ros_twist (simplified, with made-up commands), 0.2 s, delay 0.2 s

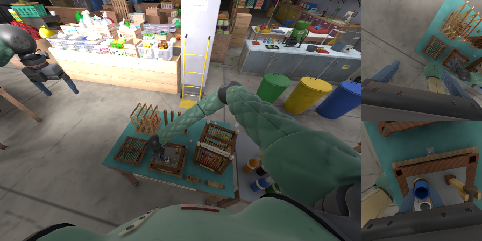R 540 103 830, 0 0 -100, 96 -30 0, 35. L 675 492 1339, 0 0 -100, 0 -100 0, 110. Base. Head -7 49. Camera 142 -2 1681, 65 -8 -76, -12 -99 1

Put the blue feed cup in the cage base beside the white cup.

right_twist: {linear: {x: 0.002, y: -0.002, z: -0.028}, angular: {x: 0.00, y: 0.00, z: 0.00}}
right_gripper: {position: 0.000}
left_twist: {linear: {x: 0.000, y: 0.000, z: 0.000}, angular: {x: 0.00, y: 0.00, z: 0.00}}
left_gripper: {position: 0.110}
cmd_vel: {linear: {x: 0.000, y: 0.000}, angular: {z: 0.00}}
head: {pan: 0.00, tilt: 0.00}
